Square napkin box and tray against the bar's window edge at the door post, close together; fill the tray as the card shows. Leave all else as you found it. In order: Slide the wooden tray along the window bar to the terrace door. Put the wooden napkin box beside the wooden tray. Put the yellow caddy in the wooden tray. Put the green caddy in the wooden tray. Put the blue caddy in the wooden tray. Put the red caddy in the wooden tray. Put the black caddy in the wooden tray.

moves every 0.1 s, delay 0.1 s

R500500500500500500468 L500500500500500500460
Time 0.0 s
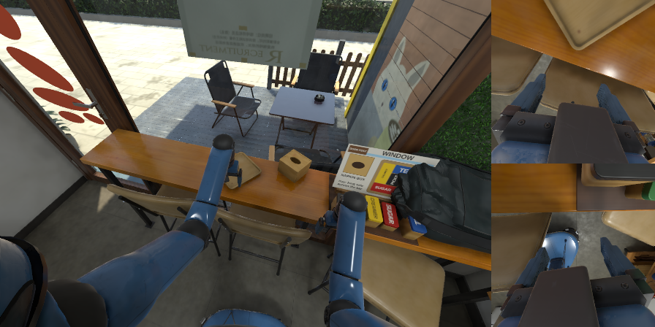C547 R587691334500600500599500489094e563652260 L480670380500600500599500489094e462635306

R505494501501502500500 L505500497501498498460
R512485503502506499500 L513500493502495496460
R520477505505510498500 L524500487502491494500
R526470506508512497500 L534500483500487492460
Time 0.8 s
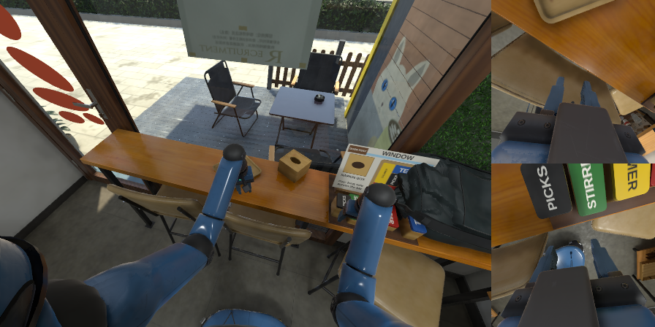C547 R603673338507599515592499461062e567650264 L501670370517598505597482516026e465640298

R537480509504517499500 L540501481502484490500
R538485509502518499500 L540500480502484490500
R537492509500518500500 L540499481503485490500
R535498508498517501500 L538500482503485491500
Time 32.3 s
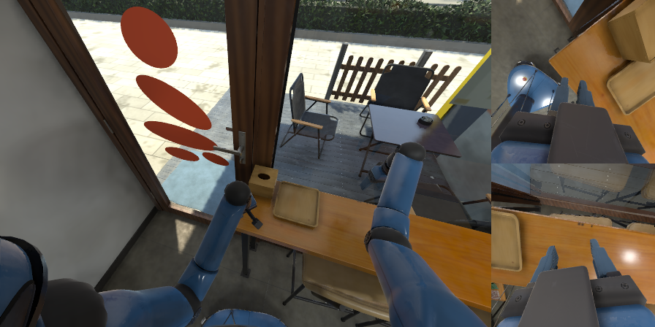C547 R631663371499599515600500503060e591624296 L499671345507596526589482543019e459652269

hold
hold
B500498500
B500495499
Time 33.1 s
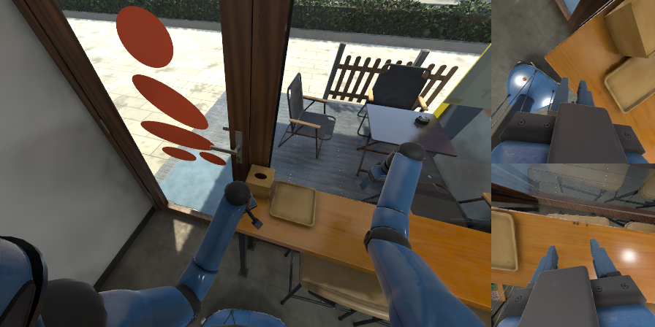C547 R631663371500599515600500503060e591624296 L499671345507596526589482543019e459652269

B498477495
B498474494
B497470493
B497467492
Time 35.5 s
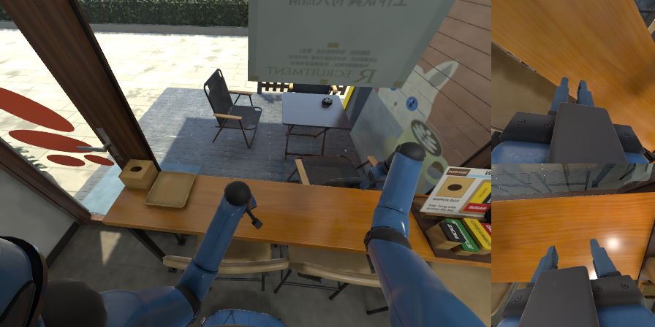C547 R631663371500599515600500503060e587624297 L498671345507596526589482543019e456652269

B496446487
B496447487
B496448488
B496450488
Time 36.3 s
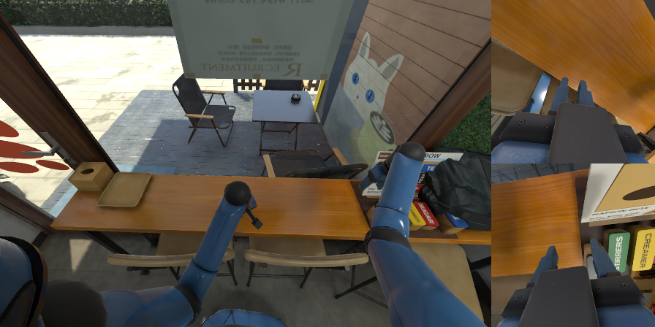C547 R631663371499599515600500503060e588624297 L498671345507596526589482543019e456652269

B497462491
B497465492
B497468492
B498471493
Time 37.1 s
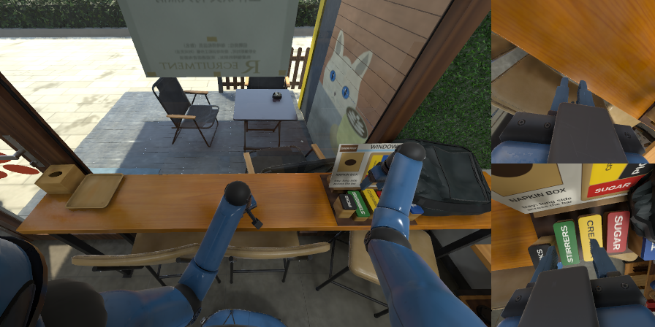C547 R631663371499599515600500503060e589624297 L498671345507596526589482543019e458652269

B499488497
B499492498
B500496499
hold
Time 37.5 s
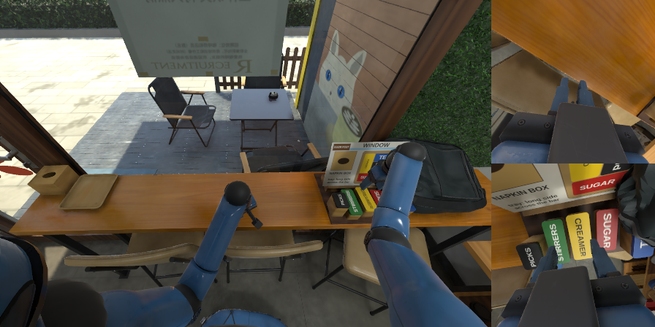C547 R631663371499599515600500503060e590624296 L498671345507596526589482543019e458652269

hold
L499500500
hold
hold
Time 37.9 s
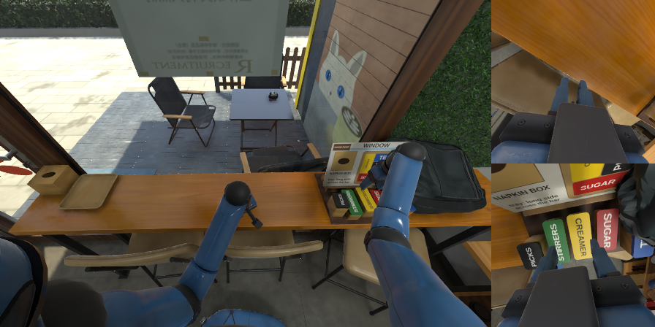C547 R631663371500599515600500503060e591624296 L499671345507596526589482543019e459652269

R503507498
R505515497
R507521497
R508523497
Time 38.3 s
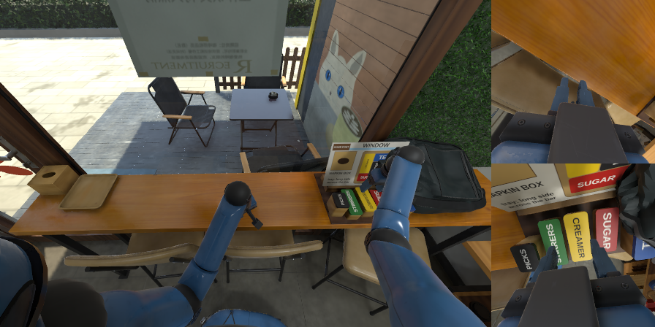C547 R633668371499599515600500503060e591625296 L499671345507596526589482543019e459652269

R507521497
R505517498
R502516499
R501518499
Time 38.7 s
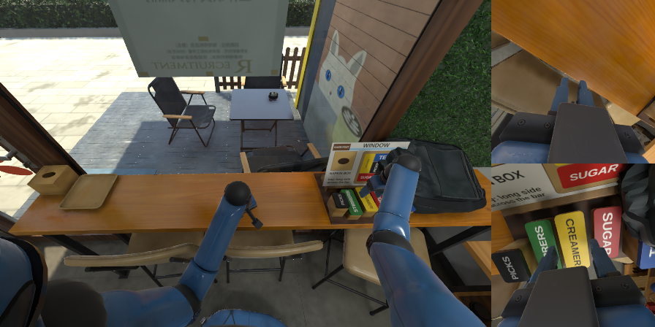C547 R635676370499599515600500503060e592625294 L499671345507596526589482543019e459652269

R500519499
R499517499
R499510500
hold
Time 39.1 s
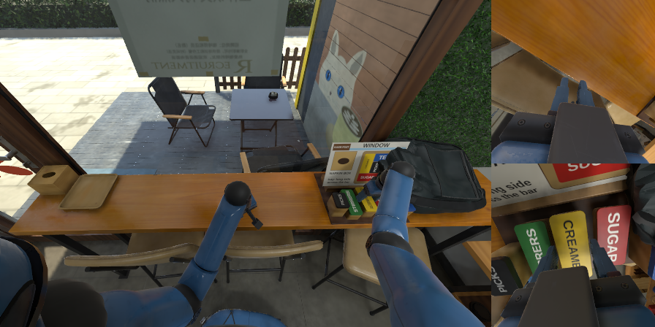C547 R635684369499599515600500503060e592626294 L499671345507596526589482543019e459652269

hold
hold
R500502500500500500460
R500502500500500500460
R500502500500501500460
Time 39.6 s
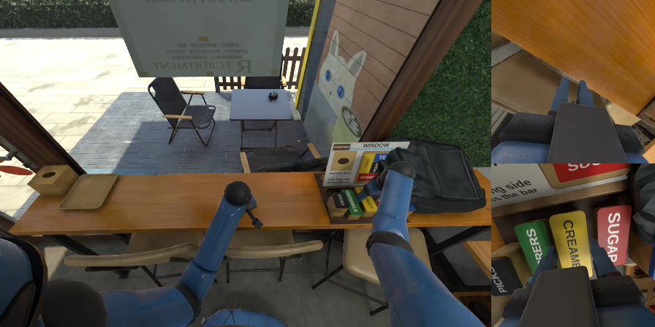C547 R635684370499599515600500503060e592626294 L499671345507596526589482543019e459652269

hold
R500502500500500499490
R500502501500500499490
R500500500500500500490
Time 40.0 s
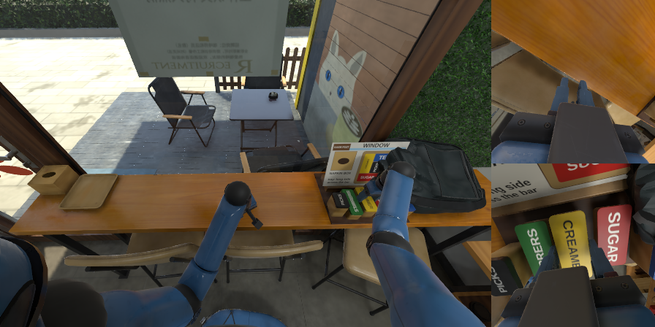C547 R635684370499599515600501503054e592626294 L499671345507596526589482543019e459652269

R500490500
R500476501
R498460501
R493451500
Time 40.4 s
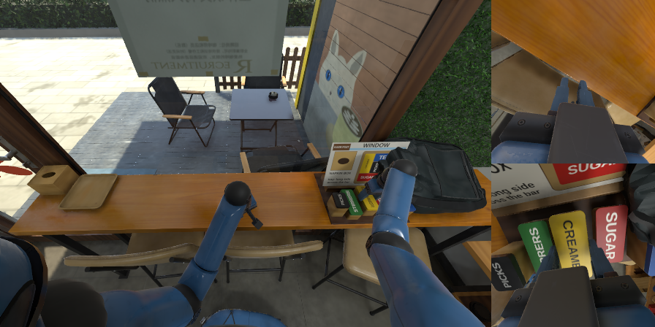C547 R635679369499599515600500503054e592626294 L498671345507596526589482543019e459652269

R480454501500501500500
R466463503500502500500
R455478504500502500500
R449491505500502500500
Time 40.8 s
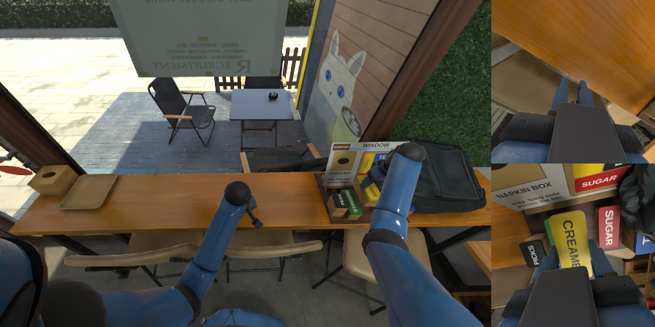C547 R627661370500599515600500501054e589626296 L498671345507596526589482543019e459652269

R446497506499502500500
R446499506499502501500
R446499507500502501500
R447499509501502500500
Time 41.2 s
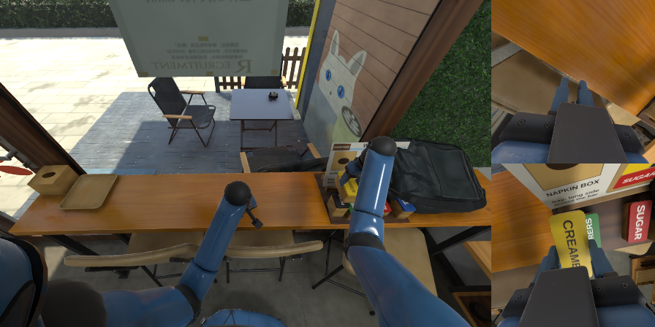C547 R604658372500599515600500498054e578631295 L499671345507596526589482543019e459652269

R448499511500502500500
R448499512500502500500
R448499514500502500500
R449500516500503501500
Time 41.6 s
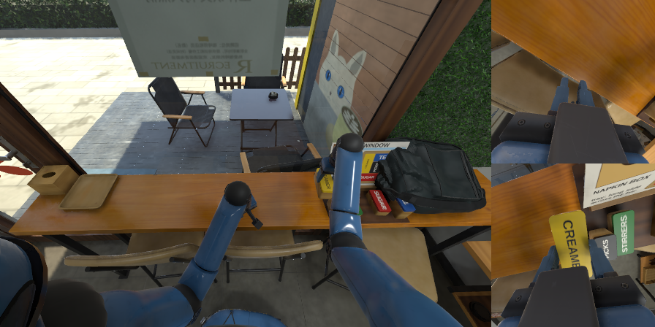C547 R581658377501599515600500495054e567633297 L499671345507596526589482543019e459652269

R450499518500503501500
R451499518500502500500
R452499520501502500500
R456500519501502500500
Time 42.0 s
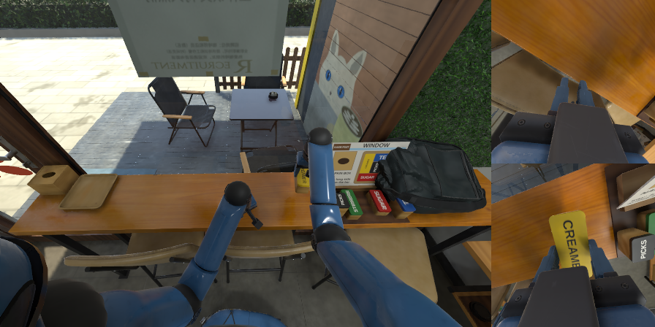C547 R562658384501599514600500491054e557629302 L499671345507596526589482543019e459652269

R467502515
R479505510500501501500
R491504504
hold
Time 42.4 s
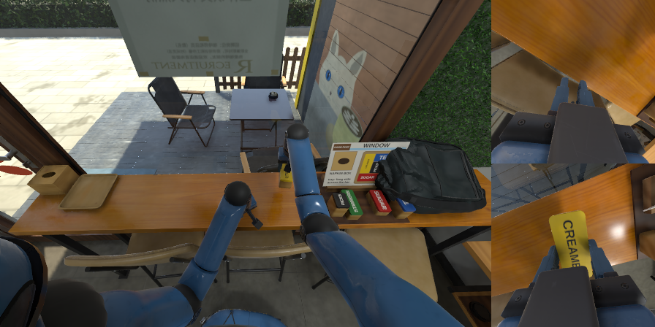C547 R545659391502599515599500488054e550624306 L499671345507596526589482543019e459652269

hold
hold
hold
B500502500
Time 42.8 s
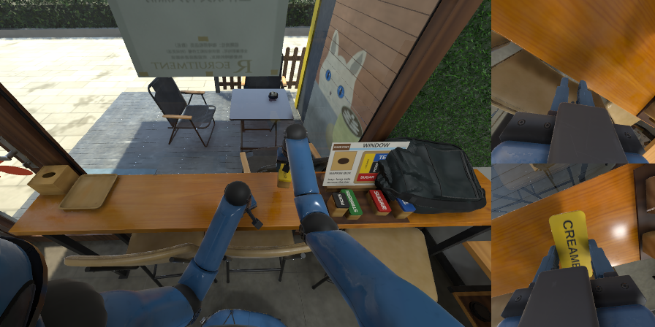C547 R543660392501599515599501488054e549624306 L498671345507596526589482543019e459652269

B500506501
B499510501
R498499500 B499513501
B499517501
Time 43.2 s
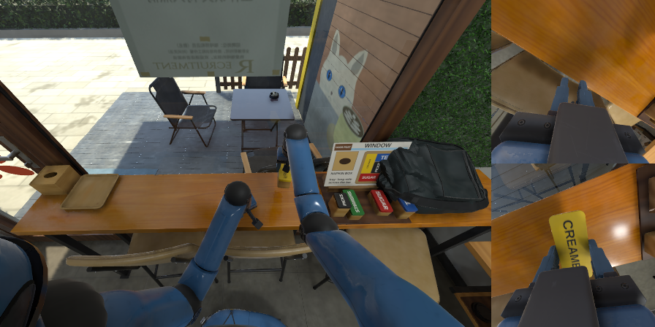C547 R543660392501599515599501488054e548624306 L498671345507596526589482543019e458652269

B498521502
B498524502
B498528503
B498531503
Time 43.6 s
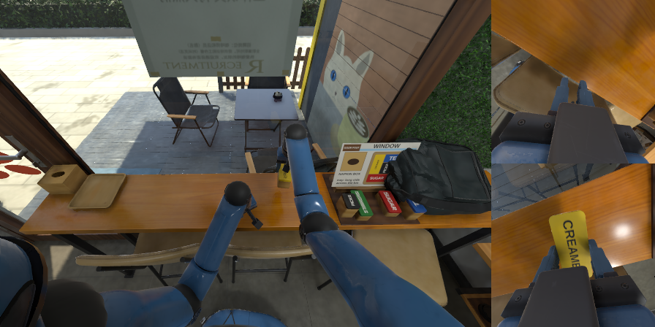C547 R543660392501599515599501488054e549624306 L498671345507596526589482543019e459652269

B497535503
B497538503
B497541504
B497544504
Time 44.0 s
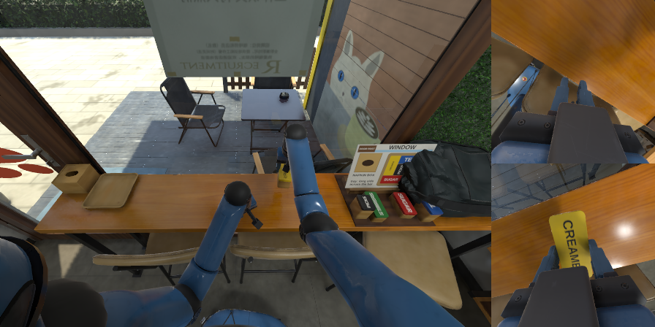C547 R543660392501599515599501488054e547624306 L498671345507596526589482543019e456652269

B496547504
B496549504
B496551505
B496553505
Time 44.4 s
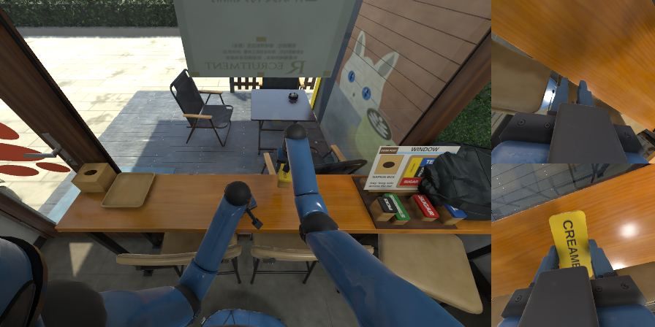C547 R543660392501599515599501488054e546624306 L498671345507596526589482543019e456652269

B496555505
B496557505
B495559506
B495560506
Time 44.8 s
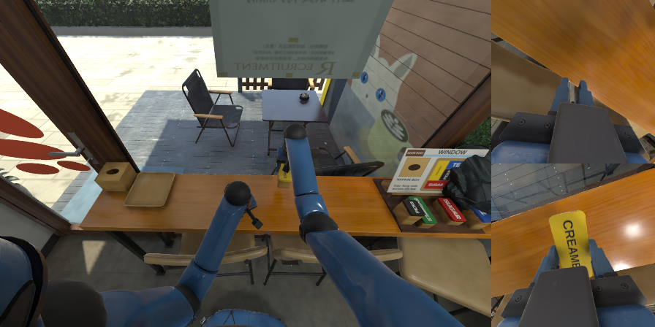C547 R544660392501599515599501488054e546624307 L498671345507596526589482543019e456652269

B495561505
B496562505
B495563506
B495563506
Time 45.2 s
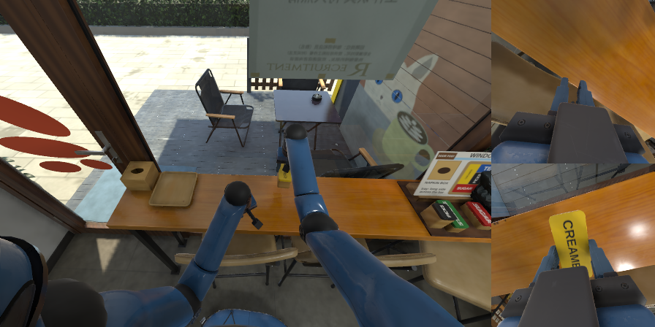C547 R544660392501599515599500488054e550624306 L499671345507596526589482543019e459652269

B495563506
B495563506
B495563506
B495562505
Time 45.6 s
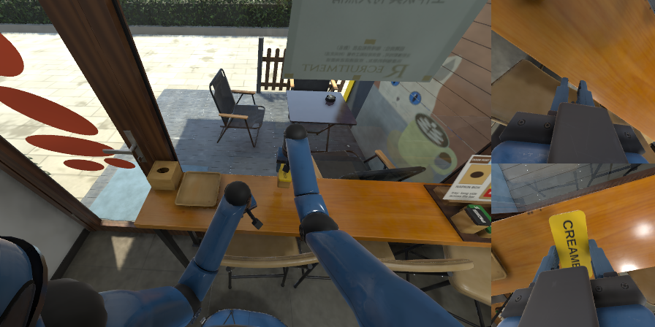C547 R544660392501599515599500488054e550624306 L499671345507596526589482543019e459652269

B496561505
B496560506
B495559506
B495557505
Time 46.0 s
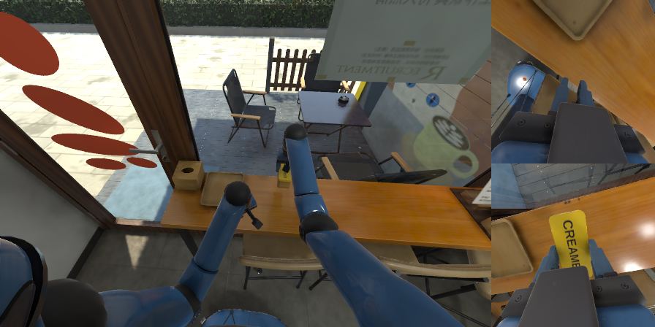C547 R544660392501599515599500488054e550624306 L499671345507596526589482543019e459652269

R500499499 B496555505
B496553505
B496551505
B496549504
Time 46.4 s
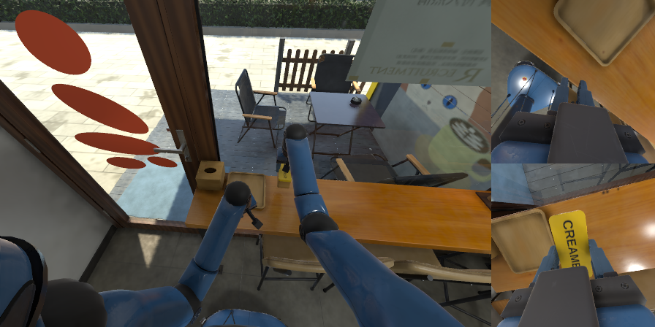C547 R544660392501599515599500488054e550624306 L499671345507596526589482543019e459652269

B497547504
B497544504
B497541504
B497538503
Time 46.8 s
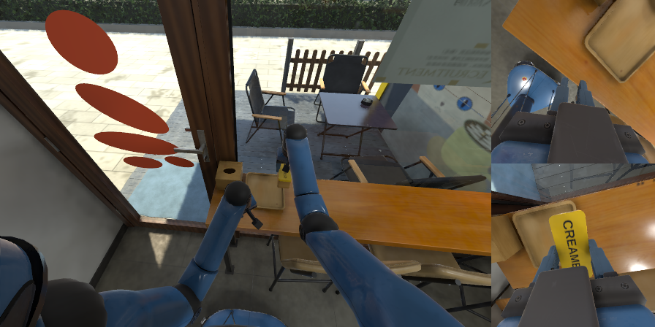C547 R544660392501599515599500488054e547624307 L499671345507596526589482543019e457652269

B497535503
B497531503
B498527503
B499524502
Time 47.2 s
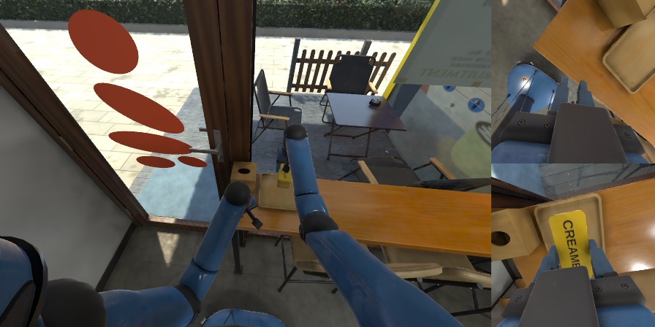C547 R544660392502599515599500488054e548624306 L499671345507596526589482543019e458652269

B499521502
B499517501
B499513501
B499509501
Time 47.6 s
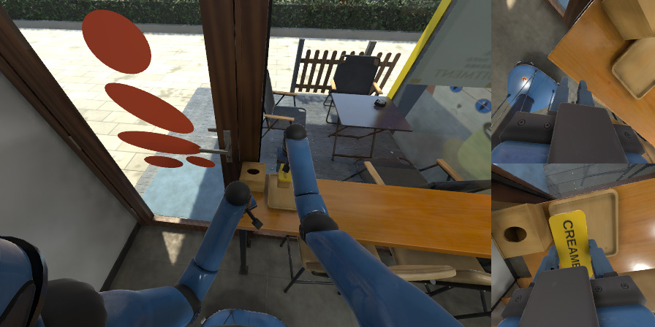C547 R544660392502599515599500488054e550624306 L499671345507596526589482543019e460652269

B499506501
hold
hold
hold
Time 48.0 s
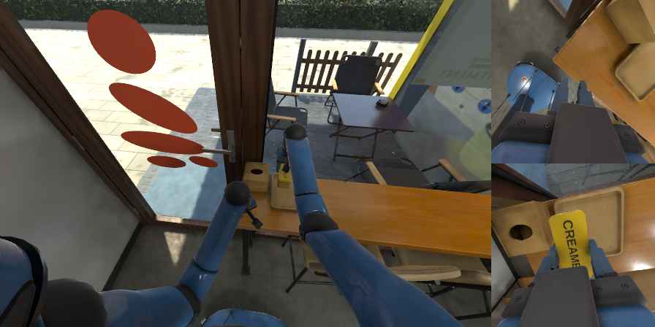C547 R544660392501599515599500488054e550624306 L499671345507596526589482543019e459652269

hold
hold
hold
R499509503
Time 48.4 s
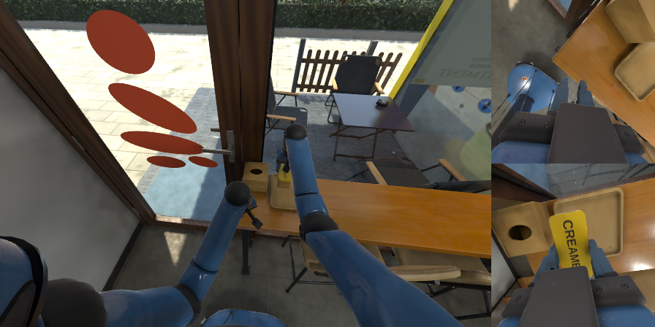C547 R543660392501599515599501488054e549624306 L498671345507596526589482543019e459652269

R499520506
R499529509
R498533510
R498529509500499500500
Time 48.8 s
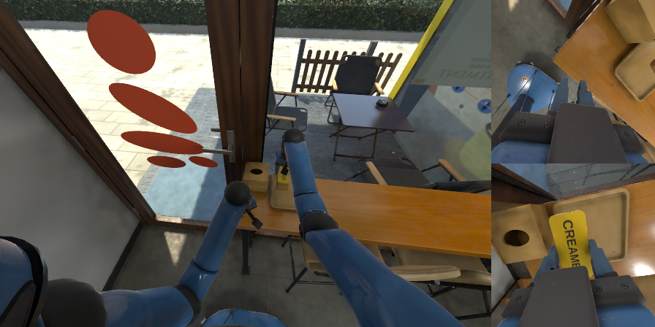C547 R543668394501599514599500488054e549623307 L499671345507596526589482543019e459652269

R499521506
R499510502
hold
hold
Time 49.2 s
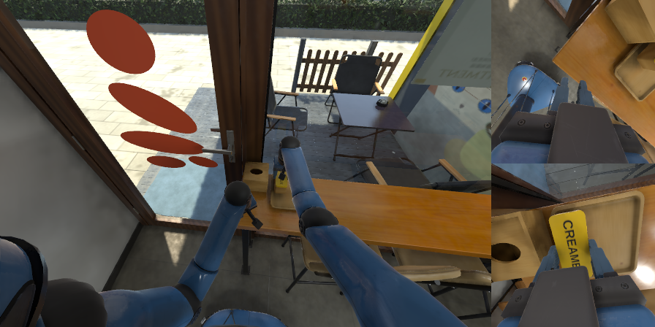C547 R543678397501599514599500489054e549621309 L499671345507596526589482543019e459652268

hold
R501506500
R501513501
R500513501
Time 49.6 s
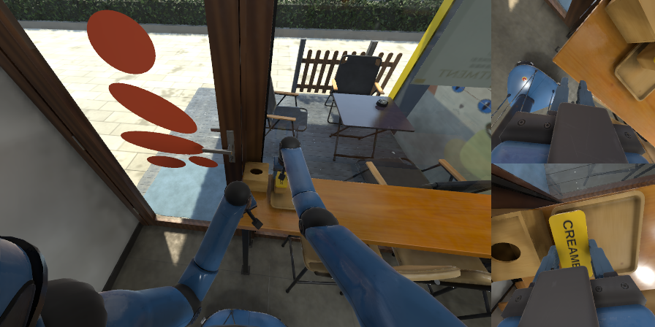C547 R543679397501599514599500489054e549621309 L499671345507596526589482543019e459652269

R500509500
hold
hold
R500500500500501499500
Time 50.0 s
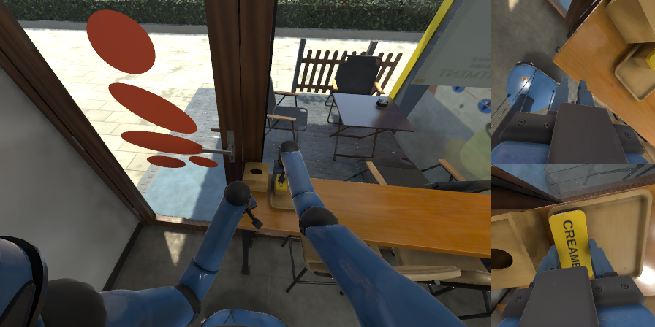C547 R543684397501599515599500489054e549621309 L499671345507596526589482543019e459652269

hold
R500500500500500500500
hold
R500501500500500500510 L500500500500500500540
